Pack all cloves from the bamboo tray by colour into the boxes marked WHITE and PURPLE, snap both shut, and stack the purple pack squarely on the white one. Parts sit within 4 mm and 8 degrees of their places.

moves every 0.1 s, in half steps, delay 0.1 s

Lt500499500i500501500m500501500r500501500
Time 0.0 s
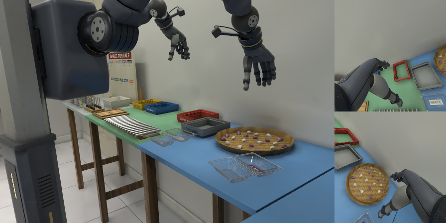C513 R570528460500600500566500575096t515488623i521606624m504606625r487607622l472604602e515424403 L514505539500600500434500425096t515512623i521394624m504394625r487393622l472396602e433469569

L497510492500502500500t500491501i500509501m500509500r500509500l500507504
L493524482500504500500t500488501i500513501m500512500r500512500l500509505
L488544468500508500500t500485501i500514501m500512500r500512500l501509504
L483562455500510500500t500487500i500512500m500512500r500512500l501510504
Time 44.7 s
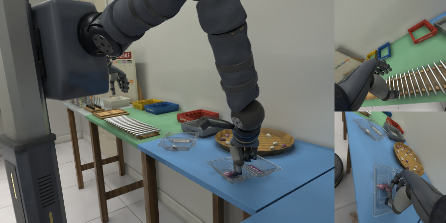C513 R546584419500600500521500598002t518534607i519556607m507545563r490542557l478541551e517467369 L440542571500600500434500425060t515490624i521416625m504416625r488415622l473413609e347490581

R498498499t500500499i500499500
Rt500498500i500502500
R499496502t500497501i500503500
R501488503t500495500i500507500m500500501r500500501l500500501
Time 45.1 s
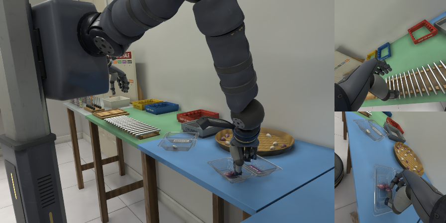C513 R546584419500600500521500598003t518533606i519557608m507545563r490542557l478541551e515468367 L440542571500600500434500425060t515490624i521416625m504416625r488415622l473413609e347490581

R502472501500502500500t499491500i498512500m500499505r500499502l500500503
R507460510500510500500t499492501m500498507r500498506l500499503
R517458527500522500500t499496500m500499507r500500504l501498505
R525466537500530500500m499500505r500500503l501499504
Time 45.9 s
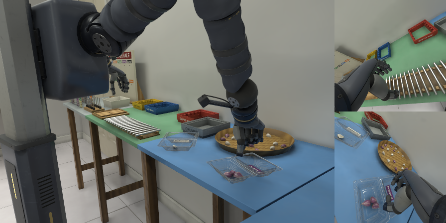C513 R553574429500600500547500588018t517523607i517570607m506543574r490541563l478540558e515462369 L440542571500600500434500425060t515490624i521416625m504416625r488415622l473413609e347490581

R529500543500536500500l501500501e522522510
R531500544501536498500r500499501e528526517
R531500544501536498500r500499501e525530513
R531498544500536500500e523540512
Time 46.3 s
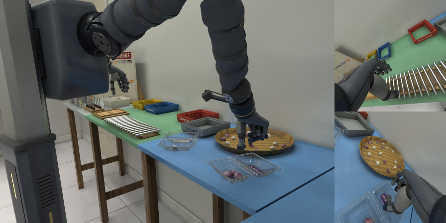C513 R559574438500600500570500571018t517523607i517570607m506543574r490541565l479539559e520467372 L440542571500600500434500425060t515490624i521416625m504416625r488415622l473413609e347490581

R531498544500536500500e527544518
R531500544498536499500e527550518
R529502543498536499500e528552521
R529506543501536498500
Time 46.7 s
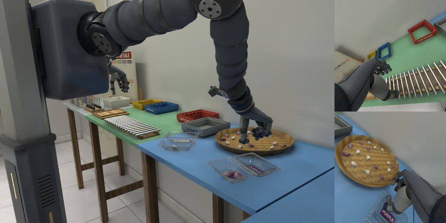C513 R567574449499600500589501546018t517523607i517570607m506543574r490540566l479539559e527479376 L440542571500600500434500425060t515490624i521416625m504416625r488415622l473413609e347490581

R529512543501536498500
R524522539500532500500
R520530533498526499500
R516534522498520499500
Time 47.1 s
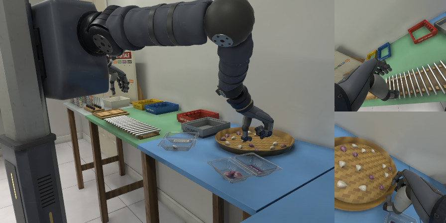C513 R572576457500600500597500525018t517523607i517570607m506543574r490540566l479539559e532488382 L440542571500600500434500425060t515490624i521416625m504416625r488415622l473413609e347490581

R509532510
R501524503
R500512500501500498500
R500504500
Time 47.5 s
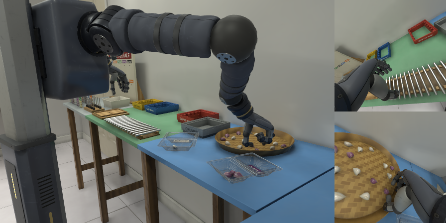C513 R574583461500600500599500516018t517523607i517570607m506543574r490540566l479539559e535495387 L440542571500600500434500425060t515490624i521416625m504416625r488415622l473413609e347490581

hold
hold
hold
R501514498t500505500i500495500
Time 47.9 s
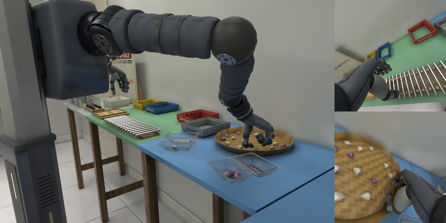C513 R574584461500600500599500516018t517523607i517570607m506543574r490540566l479539559e535496387 L440542571500600500434500425060t515490624i521416625m504416625r488415622l473413609e347490581

R501526498
R500526500t501504500i501495500
R500518500t501502500i501495500
R500510500t500501500i500495500
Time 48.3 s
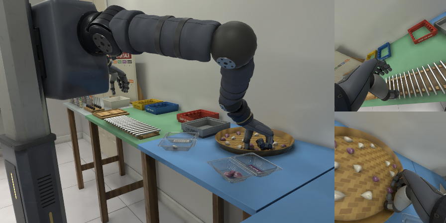C513 R575588461500600500599500516011t518528607i518565608m506543574r490540566l479539559e535498389 L440542571500600500434500425060t515490624i521416625m504416625r488415622l473413609e347490581

Rt500502500i500495500
Rt500503500i500496500
Rt500504500i500495500
Ri500498500
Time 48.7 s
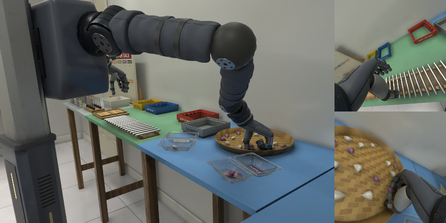C513 R575588461501600500599499516006t518531606i518560607m506543574r490540566l479539559e535498389 L440542571500600500434500425060t515490624i521416625m504416625r488415622l473413609e347490581

Rt500501499
Rt501503498i501497498m500500497r500500497l500500497
hold
R498496499t500504499i501495499m500500497r500500497
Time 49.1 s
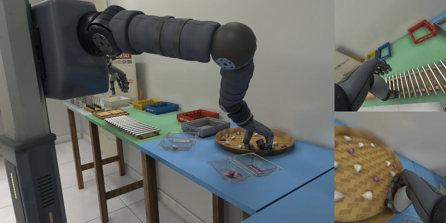C513 R575588461501600500599499516004t518532606i518560607m506543572r490540564l479539558e535498389 L440542571500600500434500425060t515490624i521416625m504416625r488415622l473413609e347490581

R498486499499500502500t499503499m500500497r500500497l501500498
R499466497i500494497m500500497r500500497l501501498
R494450493500496500500i501494497m500500497r500500497l500501498
R481446474500486500500t500503499m500500497r500500497l500500498
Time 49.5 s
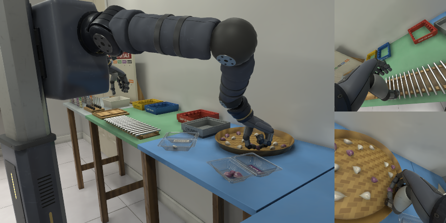C513 R574583460500600500599500516002t518533606i518557607m506543568r490540561l479540555e535496388 L440542571500600500434500425060t515490624i521416625m504416625r488415622l473413609e347490581

R465450454500474500500t500504499m500500497r500501498l500500498
R456464441500468500500r500501498l500501498
R453480438500466500500m500501498
R453490438500464500500r499501499l500501499
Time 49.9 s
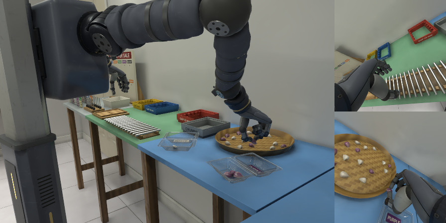C513 R567574450501600500594499535001t518534606i519557607m506543565r490541558l479541552e529482378 L440542571500600500434500425060t515490624i521416625m504416625r488415622l473413609e347490581

R453496438501464503500
R453500438501464503500
R451500437500466500500r500502499
R451502437500466500500
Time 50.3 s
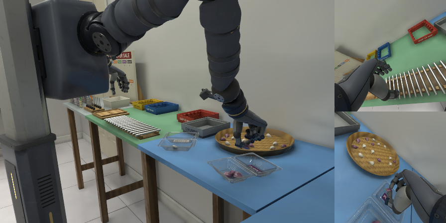C513 R556573436501600500581500559002t518534606i519557607m506544564r490541557l478541552e520467372 L440542571500600500434500425060t515490624i521416625m504416625r488415622l473413609e347490581

R453504438499464502500
R455510439499464502500
R456518441500468500500
R464532453500474500500
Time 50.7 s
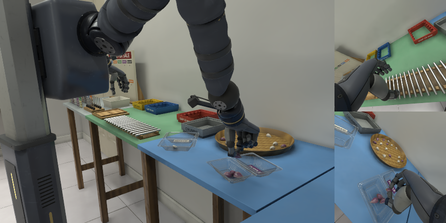C513 R546575423500600500562500578002t518534606i519557607m506544564r490543556l478541552e508463364 L440542571500600500434500425060t515490624i521416625m504416625r488415622l473413609e347490581

R475540467499482502500
R488538484499490502500
R498532495
R500518500
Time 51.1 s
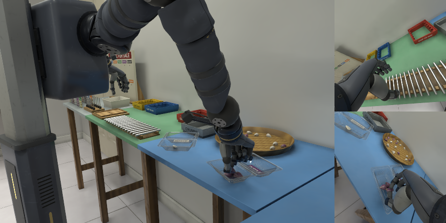C513 R541583417500600500553500585002t518534606i519557607m506544564r490543556l478541552e501470358 L440542571500600500434500425060t515490624i521416625m504416625r488415622l473413609e347490581

hold
hold
Rt501502499i500497499
R502498501t500501500i500499500
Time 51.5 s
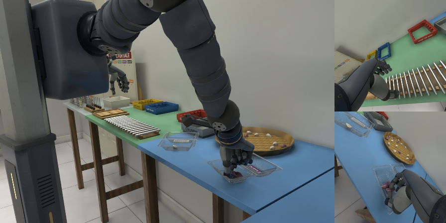C513 R541584417500600500553500585002t518534606i519557607m506544564r490543556l478541552e501472358 L440542571500600500434500425060t515490624i521416625m504416625r488415622l473413609e347490581

R502496501t500499500i500501500
R499494502t500498500i500502499
R498480504t500496500i500504499
R501464512500498500500t499491500i499511500m500499504r500499502l500499502
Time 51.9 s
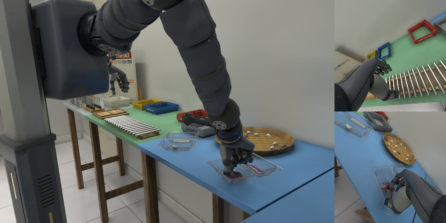C513 R541583417500600500553500585004t518532606i519558607m506544564r490543556l478541552e501472358 L440542571500600500434500425060t515490624i521416625m504416625r488415622l473413609e347490581

R507458543500494500500t499491501i498511501m500500506r500497504l500500503
R512462577500490500500m500500506r500498506l500499504
R514476593500488500500t500498500m500500506r500499504l500499502
R514488593500488500500i500501500l501498504
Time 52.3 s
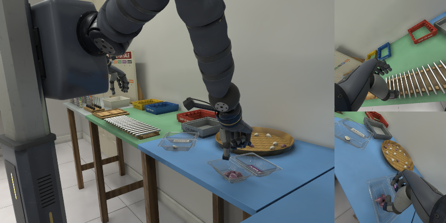C513 R543575428500600500548500588019t517523607i517569608m506544570r490540562l478541555e508463364 L440542571500600500434500425060t515490624i521416625m504416625r488415622l473413609e347490581

R512494586500488500500i500501500r500500502
R510496581500490500500m500500501r500500502
R510498577503490499500r500500502l500500502
R511498575503490499500r500500502
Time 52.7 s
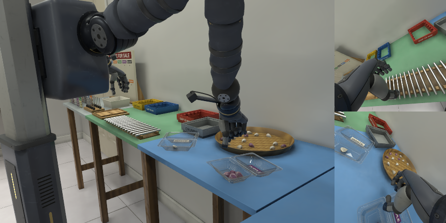C513 R546574447500600499541501591019t517523607i517570608m506544574r490540564l479539559e524462377 L440542571500600500434500425060t515490624i521416625m504416625r488415622l473413609e347490581

R512498573501490498500
R512500573500490500500
R511500575500490500500
R512500577501490498500
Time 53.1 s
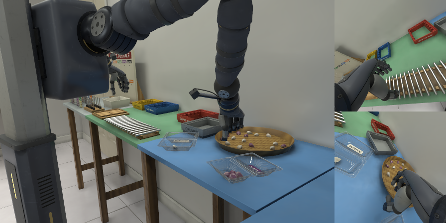C513 R548574463500600499534501594019t517523607i517571608m506544574r490540566l478539560e533464388 L440542571500600500434500425060t515490624i521416625m504416625r488415622l473413609e347490581

R511500579503490499500
R513504589502488501500
R513512600500486500500
R512524593501488498500
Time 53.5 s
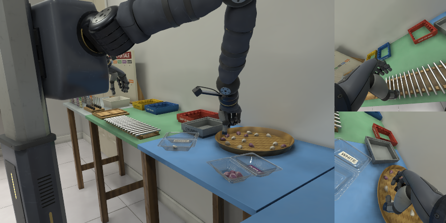C513 R551575481500600499526501597019t517523607i517571608m506544574r490540566l478539560e542465404 L440542571500600500434500425060t515490624i521416625m504416625r488415622l473413609e347490581

R509532574503490499500e522528575
R506528542e513516560
R502518516e506502542
R501512503e501488542
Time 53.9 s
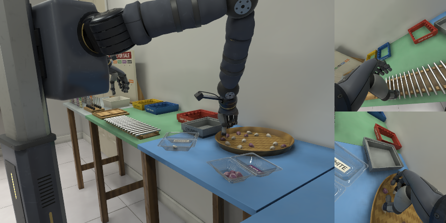C513 R553581495500600499520500598019t517523607i517571608m506544574r490540566l478539560e547469422 L440542571500600500434500425060t515490624i521416625m504416625r488415622l473413609e347490581

R501514503e500486550
R500510504e499486543
R499506502e499492528
Re499496513
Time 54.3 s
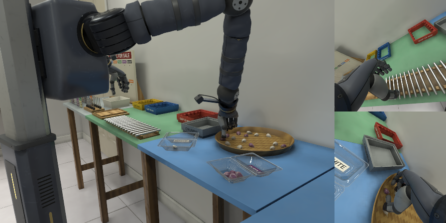C513 R553583495500600500520500598019t517523607i517571608m506544574r490540566l478539560e547466432 L440542571500600500434500425060t515490624i521416625m504416625r488415622l473413609e347490581

R498500499500498500500e499498506
Re499498502
R500500500
hold
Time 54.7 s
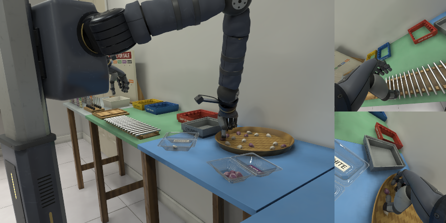C513 R552583495500600500519500598019t517523607i517571608m506544574r490540566l478539560e547466434 L440542571500600500434500425060t515490624i521416625m504416625r488415622l473413609e347490581

hold
hold
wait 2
R502508501500502500500t500505500i500495500e494486548
Re493482556
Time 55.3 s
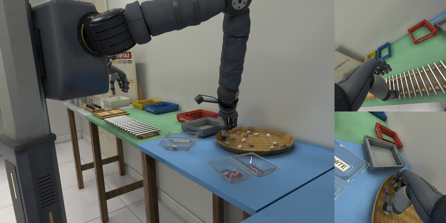C513 R553584495500600500519500598019t517523607i517570608m506544574r490540566l478539560e547466434 L440542571500600500434500425060t515490624i521416625m504416625r488415622l473413609e347490581

R499504502i500495500e496492529
Rt500502500i501495500e499498506
R499500497i501495500
Rt500502500i500495500
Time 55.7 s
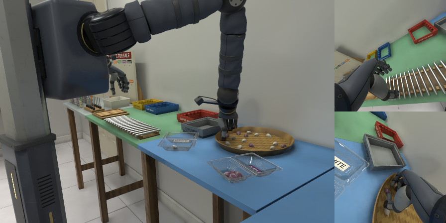C513 R553585495500600500520500598010t517528607i518564608m506544574r490540566l478539560e546464441 L440542571500600500434500425060t515490624i521416625m504416625r488415622l473413609e347490581

Rt500503500i500495500
Rt500504500i500495500
Rt501504500i501495500
Rt501504500i501494500
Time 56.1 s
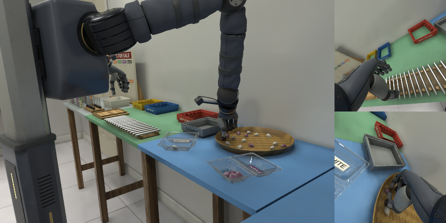C513 R553585495500600500520500598004t517532607i518558608m506544574r490540566l478539560e546464441 L440542571500600500434500425060t515490624i521416625m504416625r488415622l473413609e347490581

Rt500503499i501494499
Rt500503499
R500496500t500503500
R499478497t500503500i500499500
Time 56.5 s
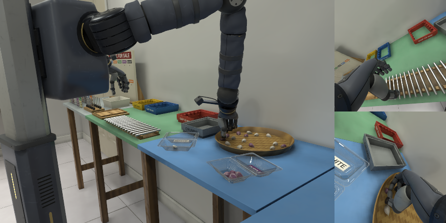C513 R553585495500600500520500598000t518536606i519552608m506544574r490540566l478539560e546464441 L440542571500600500434500425060t515490624i521416625m504416625r488415622l473413609e347490581

R499462487500498500500t500504500e497478453
R496456459500496500500t500505500e496480409
R491458431500496500500t500505500e491488376
R489470410500494500500t500501499i500497499l501500499
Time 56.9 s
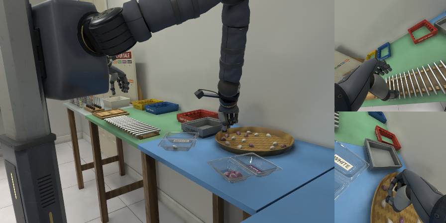C513 R552576487501600500518500598000t518540607i519552608m506544574r490540566l478539560e545459423 L440542571500600500434500425060t515490624i521416625m504416625r488415622l473413609e347490581

R487484405499492502500t500502498i500496498m500500498r500500498l501500498
R486494417499494502500m500500497r500500497l501500497
R489498430500496500500i501497498m500500497r500500497
R491500435500496500500m500500497r500501497l500501498
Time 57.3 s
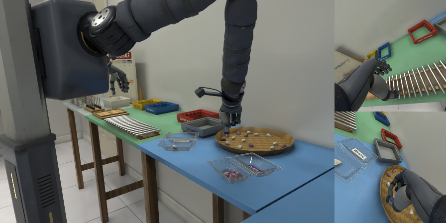C513 R549573470500600500514499599000t517540607i519551608m506544571r490540563l479539557e540461402 L440542571500600500434500425060t515490624i521416625m504416625r488415622l473413609e347490581

R493500440497496501500
R493498447497496501500m500500498l500501498e465514441
R495498447500496500500t500502499i500498499e466506452
R493500447500496500500
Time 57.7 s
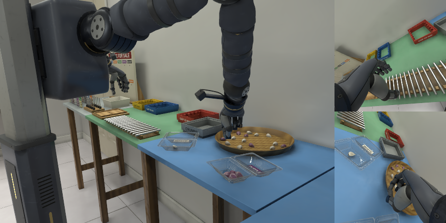C513 R547573458500600500511500599000t517540607i520551608m506544569r490541561l479540555e532466385 L440542571500600500434500425060t515490624i521416625m504416625r488415622l473413609e347490581

R493502436498496499500
R491502426498494499500e460492461
R490506419500494500500t500501498e458492462
R488516412500494500500i500499498e458500462
